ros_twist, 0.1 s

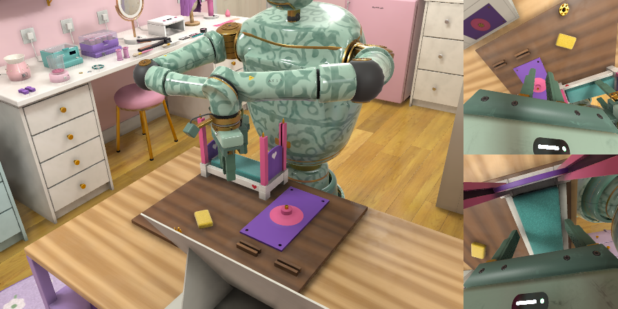R 343 -43 844, 1 1 -100, -100 -2 -1, 92. L 565 121 960, 1 1 -100, -59 -80 -1, 22. Base. Camera 1234 686 1501, -67 -56 -49, -61 79 -5

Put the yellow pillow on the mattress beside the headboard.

right_twist: {linear: {x: 0.153, y: 0.021, z: 0.118}, angular: {x: -0.05, y: -0.01, z: 0.58}}
right_gripper: {position: 0.092}
left_twist: {linear: {x: 0.000, y: 0.000, z: 0.000}, angular: {x: 0.00, y: 0.00, z: 0.00}}
left_gripper: {position: 0.022}
cmd_vel: {linear: {x: 0.000, y: 0.000}, angular: {z: 0.00}}
